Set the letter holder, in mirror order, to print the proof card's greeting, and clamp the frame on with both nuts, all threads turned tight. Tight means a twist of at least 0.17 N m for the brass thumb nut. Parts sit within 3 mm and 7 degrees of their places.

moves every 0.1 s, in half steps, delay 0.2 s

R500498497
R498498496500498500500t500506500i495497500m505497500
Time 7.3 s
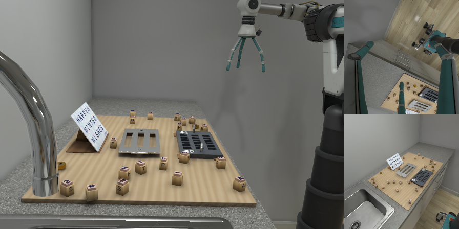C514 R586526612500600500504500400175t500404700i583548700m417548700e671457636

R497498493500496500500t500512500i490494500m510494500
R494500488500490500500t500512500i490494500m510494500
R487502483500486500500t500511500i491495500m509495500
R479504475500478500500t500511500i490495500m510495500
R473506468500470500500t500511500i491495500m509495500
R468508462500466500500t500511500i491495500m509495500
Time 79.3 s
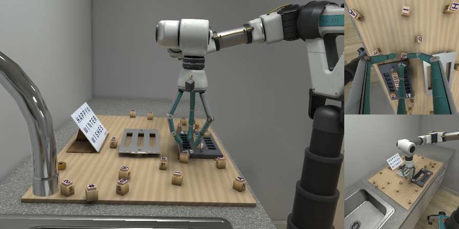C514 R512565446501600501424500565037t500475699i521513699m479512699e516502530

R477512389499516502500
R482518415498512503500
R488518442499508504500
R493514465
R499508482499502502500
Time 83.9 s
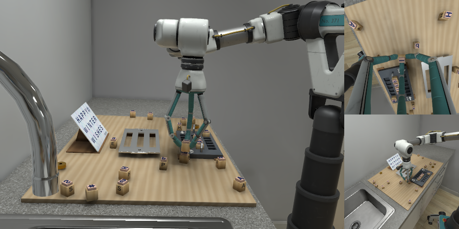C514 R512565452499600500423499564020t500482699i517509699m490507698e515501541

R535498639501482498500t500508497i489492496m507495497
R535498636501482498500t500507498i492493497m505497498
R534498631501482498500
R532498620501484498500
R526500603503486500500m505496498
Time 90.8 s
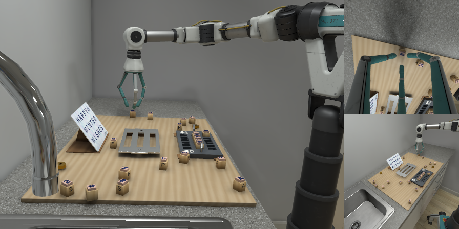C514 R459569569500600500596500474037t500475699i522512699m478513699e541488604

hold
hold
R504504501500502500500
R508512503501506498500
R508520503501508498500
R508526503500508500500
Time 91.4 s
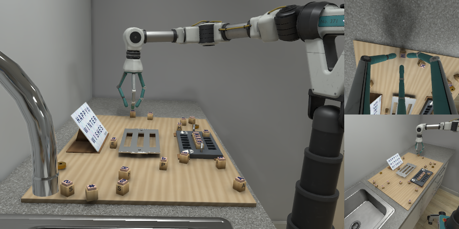C514 R458569569499600500595501470037t500475699i522512699m478513699e541488603

R506528502500506500500
R506526502t500502500i498499500m501499500
R503520500t500508500i493496500m506496500
R503512500t500501500i499500500m501499500
Rt500505499i493496498m506496499
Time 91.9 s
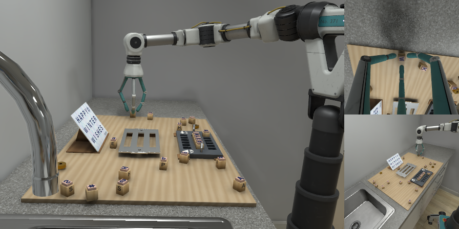C514 R459575570500600500594500465037t500475699i521512699m478513699e541489603

R504500498t500508497i488493496m511494497
Rt500512497i486492496m514492496
Ri489491496m509495497
Rt500509498i491491497m506497498
Rt500506499i493492498m503498499
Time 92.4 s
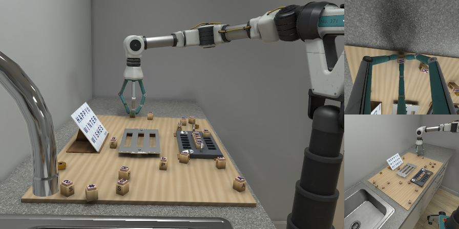C514 R459577570500600500594500465021t500481698i514510699m487507698e541490603

hold
Ri493492497
Rt500507498
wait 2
R503490500i494491497
R503482500
R504470498500498500500
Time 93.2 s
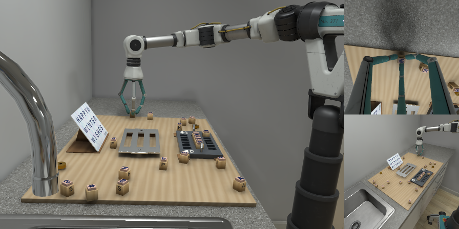C514 R459577570500600501594500465022t500481699i515510699m487507698e541490603

R507458493500494500500
R513452482500482500500
R522452469500468500500
R535458449500446500500
R545466431500426500500
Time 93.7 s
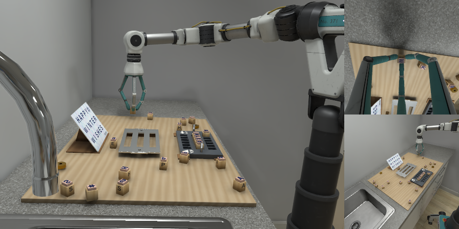C514 R460570569500600500596500470022t500481699i515509699m487507698e542488604

R558478416500406500500
R567488405500394500500
R573496400500386497500
R577498398500384497500
R580498400500384497500
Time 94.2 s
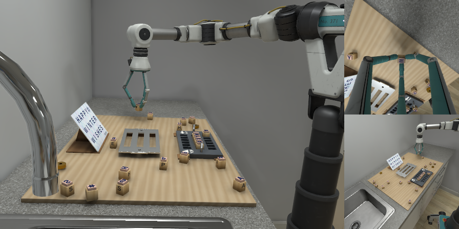C514 R470565554499600501596500529022t500481699i515509699m487507698e543487605

R584498405498384499500t500509497i492489496
R587496407498382499500t500510497i491488495m505497498
R590498410498382499500t500511497i489487495m507496498e491500491
R592498414498382499500m506496498e488500486
R593498417498384499500t500510497e488504486
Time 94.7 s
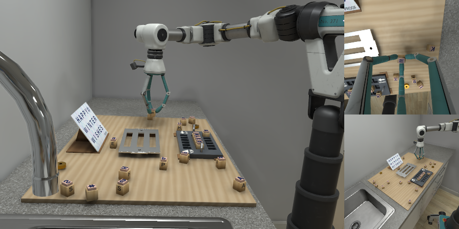C514 R484565536500600501550499587021t500481699i515509699m487507698e541488603

R598498420500384497500
R601496422500384497500
R601496425501384498500
R599498431500388500500
R588500440498402499500
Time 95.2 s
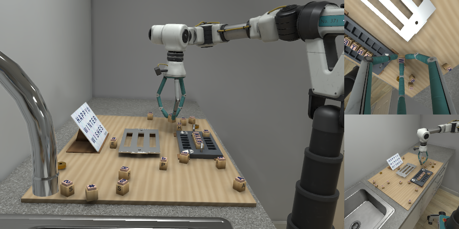C514 R505566517500600501460499592021t500481699i516509699m488507698e537491598

R575504451498418499500t500509497i491489496m503497499
R555506466500440497500t500508498i492490497m501498500
R538506475500460497500t500507498i493491497m500499500
R522504486t500508498
R512502494500492500500
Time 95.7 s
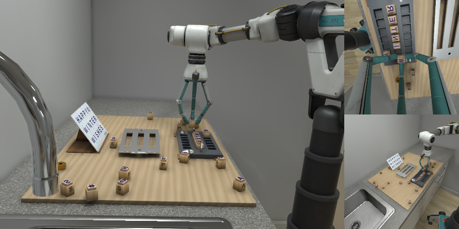C514 R520566507500600500416500554021t500481699i516509699m488507698e534494594

hold
hold
hold
R500502497499498502500
R498508496
R499514494499498502500
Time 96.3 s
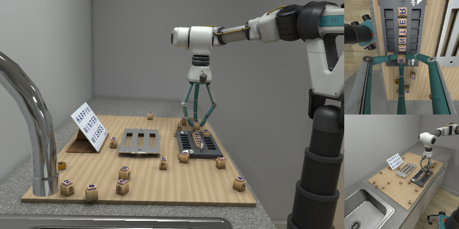C514 R523567505500600500411500546022t500481699i516509699m487507698e533495592

R499520494
R501522496
R502522497
R502518497504498501500i492491497m500498500
R504516495509498501500
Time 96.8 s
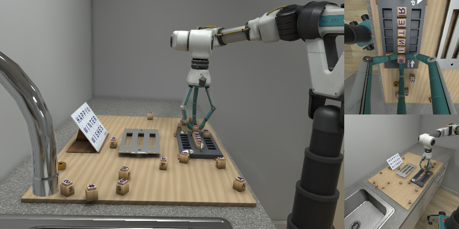C514 R522571504500600500411500545022t500481699i516509699m487507698e533496592

R503512492516500502500
R504510491519500501500t501510497i490490495m501498499
R503508492519500501500t501511497i489489495m502497499
R503504492517500500500t501512496i488488494m504496498
R502500494512500501500t501511497
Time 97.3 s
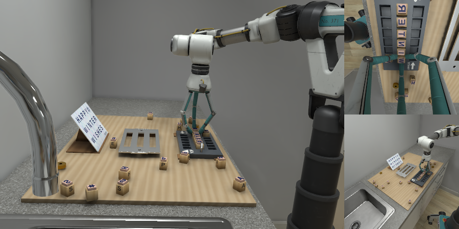C514 R522574504499600508410495544021t500481699i515509699m487507698e529499585

Rt501510497i489488495
Rt501508498i492490496m502498500
Rt501507498i493491497m500499500
hold
hold
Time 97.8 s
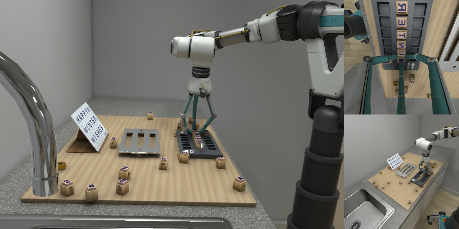C514 R522575504499599515410492544022t500481699i515509699m487507698e527500581

R504498498t500504499i496496498m501500500
Rt500501500i499500500
R502496497t500499500i501500500m499500500
R504496495t500499500i501500500m499500500
R502494494t500499500
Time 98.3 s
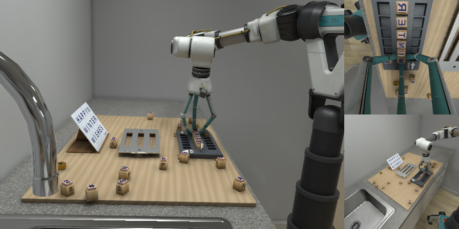C514 R522575503499599515410492544023t500480699i516510699m486507698e527500581

R504494495
R504492495
R504488495
R504480498t500497500i503501500m497502500
R504474498t500496500
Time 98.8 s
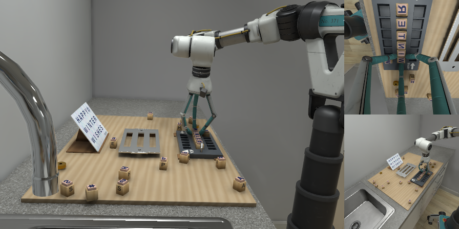C514 R522574503499599515410492544025t500478699i517510699m486507698e527500580

R502470497t500498500i503502500m496502500
R501470491500498500500i502501500m496503501
R496476478498494499500i502501500
R493484458497486498500m498502501
R488492432495476496500
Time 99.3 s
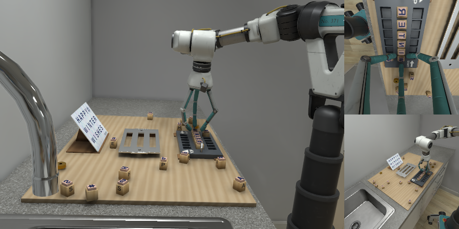C514 R522569502499599515410492543034t500475699i520512699m480510699e526499579

R482496405494466495500m499501500
R476498384491458496500
R472498368491454496500e466502401
R471498363488450496500e471504400
R471496363488450496500
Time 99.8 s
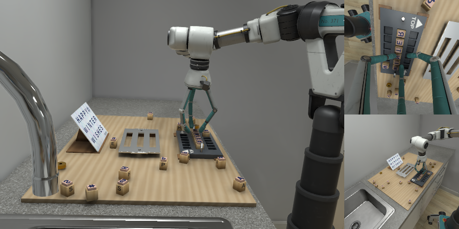C514 R518568485499599510403497524036t500476699i521512699m479512699e520501563

R474498372488454499500
R477502389490460500500
R483506414492468501500
R489508440493478500500
R494506464494486501500
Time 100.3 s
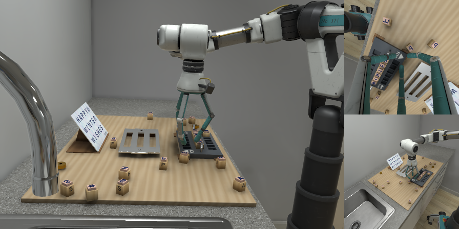C514 R513568460500600504400500494036t500476699i521512699m479512699e516501546

hold
hold
R503498500500500500500
hold
hold
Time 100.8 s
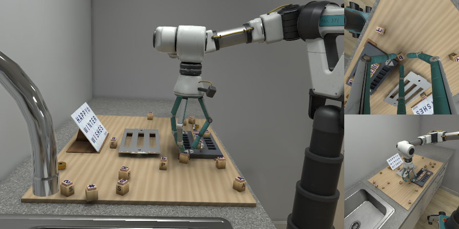C514 R511569452500600500401500483036t500476699i521512699m479512699e516502540

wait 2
R503504500
R503512500500502500500
R503520500
R503526500
R501528498
R501526498t500502500i498499500m502499500
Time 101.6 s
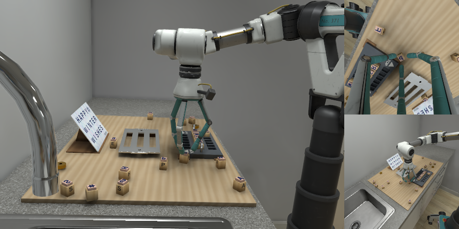C514 R511572452500600500401500484036t500476699i521512699m479512699e516503540

R501518498t500508500i493496500m507496500
R503512500t500501500i498499500m503499500
Rt500505499i492495498m508496498
Rt500509497i489493496m512492496
R503500500t500511497i488493496m513492496
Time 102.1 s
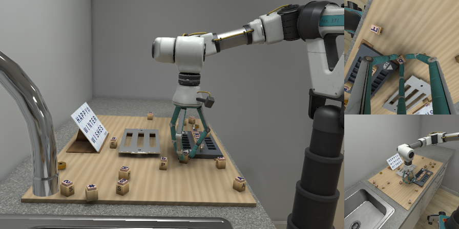C514 R510576452500600500401500484028t500479699i517510699m483510699e517505540

Rt500511497m512491496
Rt500507498i497498499m507493497
Rm506492497
Ri496498499
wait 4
Rm506491498
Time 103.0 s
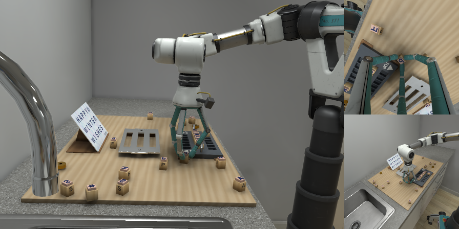C514 R511577452500600500401500484020t500481699i512507698m486510699e517505540

R503500500
hold
Ri495498499m507490497
Rt500509498i494497498m509489496
Rt500510497i493496497m510488495
Ri493496497m511488495
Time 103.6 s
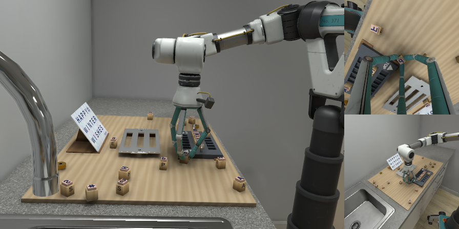C514 R510577452500600500401500484020t500481699i511507698m485510699e517505540

R503496500
R503488500
R503478500500502500500m510488495
R503464500500504500500t500507499i498499500m506491497
R504456505500512500500
